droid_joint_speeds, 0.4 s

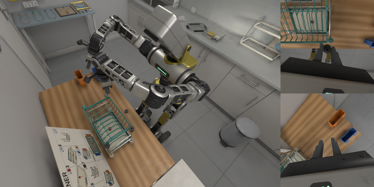R joints 138 71 -123 118 -95 90 -102, 426 -365 252, 35 -24 -91, -58 -82 0, 26. L joints 109 -7 -88 63 -73 98 -121, 431 -100 264, 0 0 -100, -24 -97 0, 25. Torso joints 377. Base. Camera 590 359 852, -41 -45 -79, -80 60 7

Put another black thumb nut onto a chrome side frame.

[0.00, 0.00, 0.00, 0.00, 0.00, 0.00, 0.00, 0.76, 0.00, -0.13, 0.00, -0.21, -0.02, 0.02, -0.16, 0.87, 0.000, 0.000, 0.000, 0.000]
